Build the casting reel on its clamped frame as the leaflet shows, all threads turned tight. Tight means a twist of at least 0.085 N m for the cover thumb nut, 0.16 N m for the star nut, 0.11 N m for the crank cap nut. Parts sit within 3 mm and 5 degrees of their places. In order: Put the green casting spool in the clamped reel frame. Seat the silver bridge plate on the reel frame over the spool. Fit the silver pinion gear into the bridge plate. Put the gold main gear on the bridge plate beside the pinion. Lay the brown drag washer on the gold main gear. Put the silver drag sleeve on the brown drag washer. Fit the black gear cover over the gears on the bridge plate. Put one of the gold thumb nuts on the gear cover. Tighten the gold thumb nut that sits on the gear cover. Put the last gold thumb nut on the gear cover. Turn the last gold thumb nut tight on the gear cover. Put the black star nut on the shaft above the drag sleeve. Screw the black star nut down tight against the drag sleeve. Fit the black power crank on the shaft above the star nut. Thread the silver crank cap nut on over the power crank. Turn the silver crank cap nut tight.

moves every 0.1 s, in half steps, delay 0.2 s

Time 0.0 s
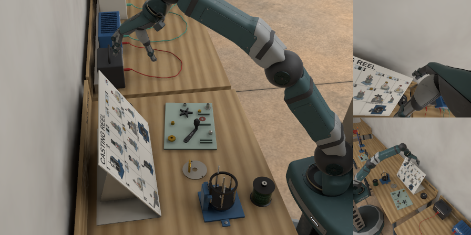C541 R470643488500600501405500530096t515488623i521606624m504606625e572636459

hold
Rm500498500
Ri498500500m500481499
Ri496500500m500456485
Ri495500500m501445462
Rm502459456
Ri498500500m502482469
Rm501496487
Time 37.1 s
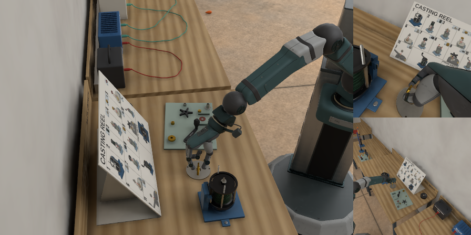C541 R519728455501594465400500496009t515530624i515565626m506543574e619645514

R502504506474522502500
R504502505475520503500
R504502505480516503500
R502502503485512504500
hold
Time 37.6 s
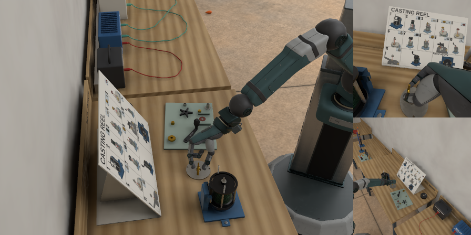C541 R520728455490583445402500518009t515530624i515565626m506543574e622642516

R500500500498502501500
hold
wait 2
Rt500504500i501494500
R500500500500500500500
Rt500504500i501494500
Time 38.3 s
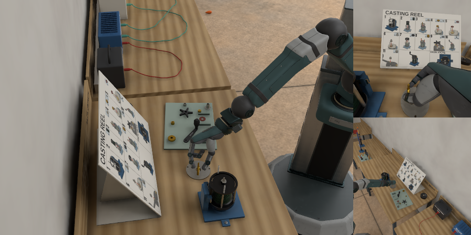C541 R520728455487580441402500521009t515530624i515564626m506543574e622642516

Rt500504500i500494500
Rt500504500i500494500
Rt500504500i501493499
Rt500501500i501497499
Rt500504499i501494498
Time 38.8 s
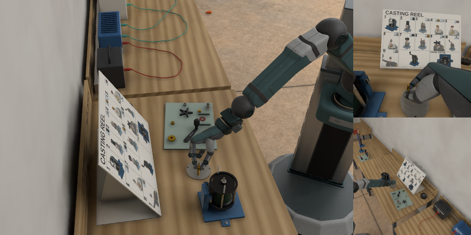C541 R519728455487580441402500521000t515536624i516556626m506543574e622642516

Rt501509497i502491497m500500497
Rt501510496i502490496
Rt501510497i501489497m500500497
Rm500500497
Ri501489496m500500497
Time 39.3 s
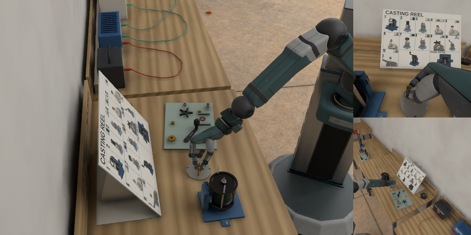C541 R520728455487580441402500521000t515537624i517554626m506543572e622642516

Rm500500497
hold
Rt501505499i501495499
Rt500500499i500500501m500500501
Rt500498500i500502500
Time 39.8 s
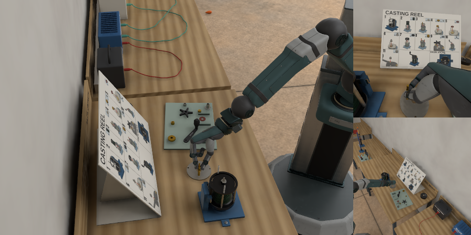C541 R520728455487580441402500521000t515536625i516553626m506543568e622642516

Rt500496500i499503500
Rt500494500i498510500m500500502
Ri499508499m500500502
Rt501500500i499505499m500500502
Rt500502500i500501500m500500502
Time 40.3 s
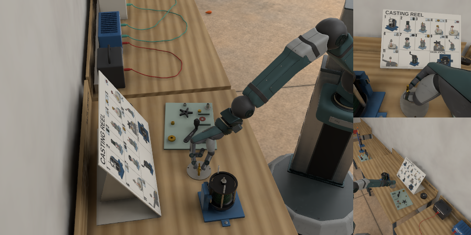C541 R520728455487580441402500521006t515531624i515560626m506543570e622642516

R499500498m500500502
R498500494i500499500m500500502
R500500493t500501500m500500502
Rm500500502
hold
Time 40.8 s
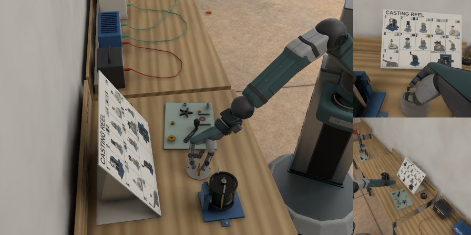C541 R519728455487580441402500521006t515532624i515562626m506543573e622642516

hold
Rt500505500i501495500
hold
Rt500505500i501495500
Rt500505500i500495500
Rt500501500i500495500
Rt500503499i500497499
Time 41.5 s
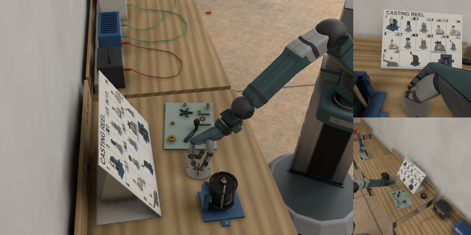C541 R519728454487580441402500521000t515536625i516557626m506543574e622642516

Rt500507497i501494497m500500498
Rt501511496i502492496m500500497
Rm500500497
Ri501491497m500500497
Ri501491497m500500497
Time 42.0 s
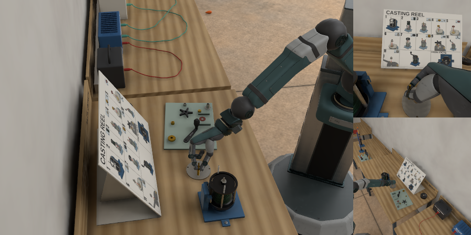C541 R519728454487580441402500521000t515538624i516555625m506543572e622642516

Rm500500497
hold
R500498500t501511496i502488495m500500497
R500496500t501512496i502487495m500500497
R499496498504496499500t502512496m500500497
R499496498512492499500m500500497
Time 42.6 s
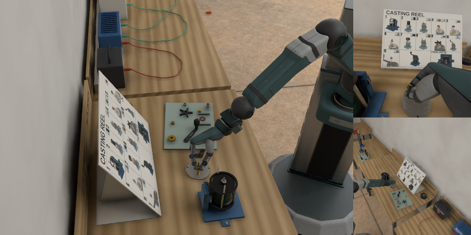C541 R519728454487580441402500521000t515539624i516555625m507543568e622642516

R500496497518486497500
R500496497523482498500
R499498496526478498500m500501499
R501498494528476497500t502510497i502490497
R501496494526474498500t501506498i501494498m500501499
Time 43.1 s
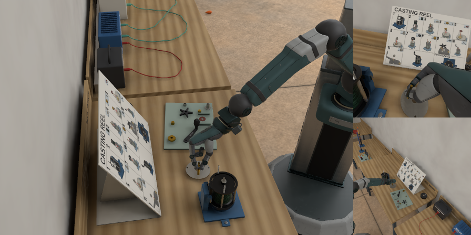C541 R519727454494587450401499512000t515539624i516554625m507544564e622643515

R502496496526474501500t501505499i501495499m500500501
R504500495524472502500t500503499i500498499
R504498495522472503500t500504499i500496499
R502498496518476504500t500502501i500498501m500499511
hold
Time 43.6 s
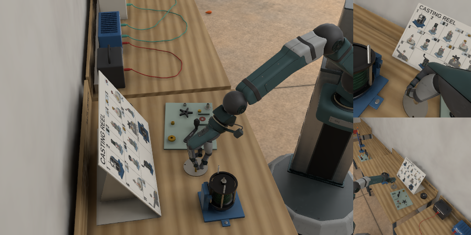C541 R520727454504596473401500487000t515541623i517552625m507544564e619645514

Rt500501499i500498499
R500500500500500500500t501507497i501492497m500500501
Rt501505498i501495498
Rt501497500i500503500
Rt501490500i499511500m499500501
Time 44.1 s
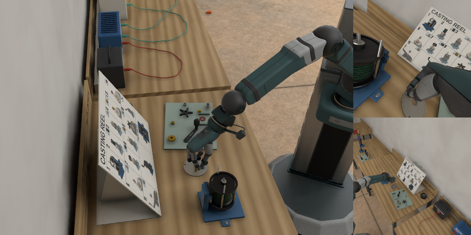C541 R520727454504598481403499476000t515541624i517552625m507543574e619646513

Rt500489500i498512500
hold
Ri499504500
hold
hold
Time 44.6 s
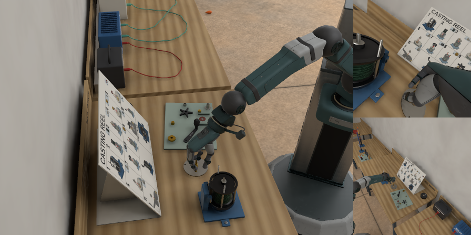C541 R520727454504598481403500477008t515530624i515563625m506543575e619646513

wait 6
R500496500
R500480500
R500462500
R498444504498502501500
R494438509497506500500
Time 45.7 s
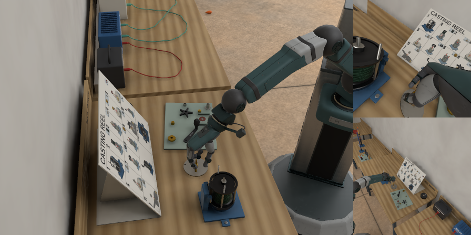C541 R520725454504598481403500477009t515530624i515563625m506543575e619646513

R486454518495512496500
R479478523492516496500
R484506519494512499500
R494522509
R498518501
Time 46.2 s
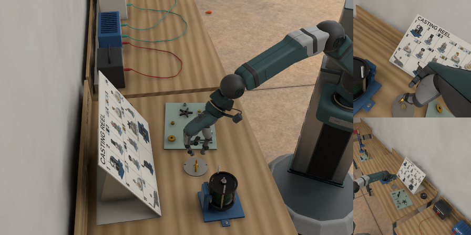C541 R517714458504597476401500486009t515530624i515563625m506543575e621643516

R500506500500500500500
hold
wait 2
R500502500493506500500
R501504502488514501500
R504506505481520501500
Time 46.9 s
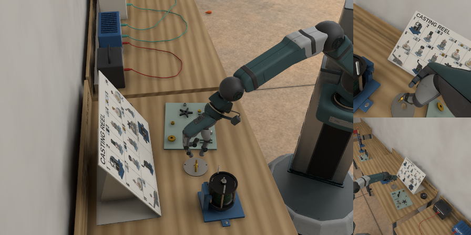C541 R517716458503597476401500486009t515530624i515563625m506543575e620644516

R504508505477524502500
R504510505474524502500
R504508505474524502500
R504508505474524502500i500501500
R504508505474522502500
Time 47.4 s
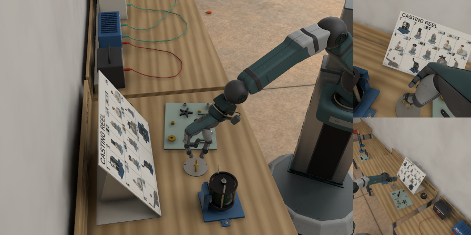C541 R517718458496591458400498505009t515530624i515563625m506543575e623641518

R502508503480516500500
R501506502486512501500
R501502502493506500500
R501502502
R500512500
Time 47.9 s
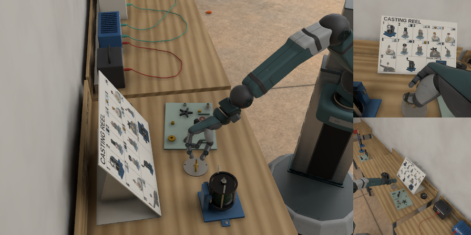C541 R518720458486580442403500523009t515529624i515564625m506543575e624639519

R500522500500500500500
R500526500
R500524500
R500524500
R500524500
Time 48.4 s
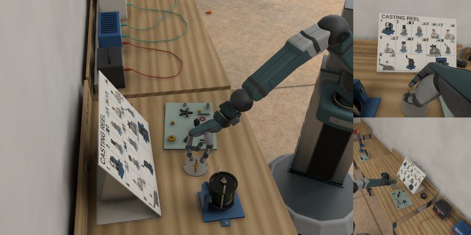C541 R518723459486580441403500523009t515529624i515564625m506543575e623640518

R500514500
hold
hold
Rt500504500i500497500
hold
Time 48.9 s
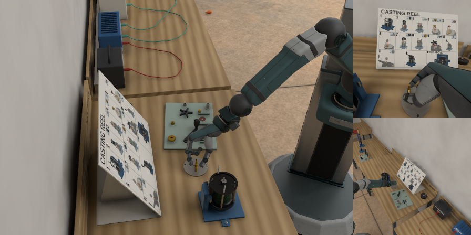C541 R518728459486580441403500523009t515529624i515564625m506543575e622642517

R500500500t500504500i500497500
Rt500503500i500496500
Rt500503500
Rt500503500i500496500
Rt500503500i501496500
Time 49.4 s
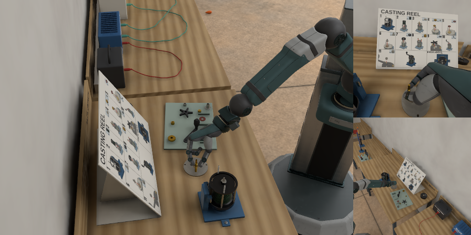C541 R518728459486580441403500523002t515534624i516559625m506543574e622642517

Rt500503500i501496500
Rt500502500i500501500
Rt500503499i500497499m500500499
Rt501506497i501493497m501500497
Rt501508497i502491497
Ri501491497m500500497
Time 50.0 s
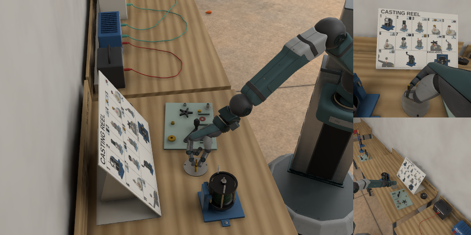C541 R518728459486580441403500523000t515537624i516557625m506543574e622642517

Ri501492498m500500497
Rm500500497
Rm500500497
hold
Rt501510497i501491496m500500497
R500498500t501512496i501489495m500500497
R500496500m500500497
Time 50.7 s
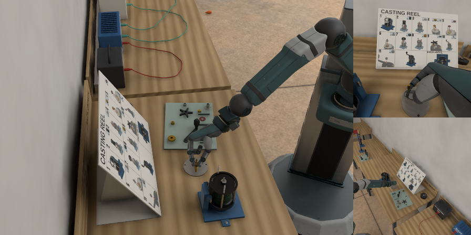C541 R518728459486580441403500523000t515537624i516555625m506543568e622642517

R500494500506496498500i502489496m500500497
R500496497515490496500t502512496m500501498
R499496496520484497500
R499498496525478497500
R499498496528476497500
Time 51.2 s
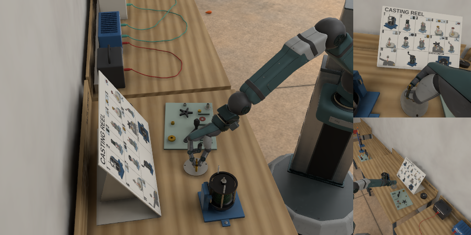C541 R518727458490584447402500518000t515538624i516555625m506544563e622642517

R501498494526474498500
R502496496526474501500
R502496496526472501500
R502498496524472502500
R502500496522472503500
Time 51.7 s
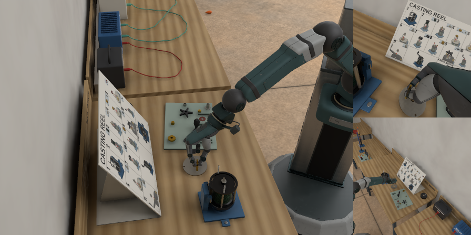C541 R518727458501595468400499495000t515538624i516555625m506545563e620644516

R502498496522472503500
R505500496521470505500
R505500496520470507500
R505500496520470507500
R503500498520470507500
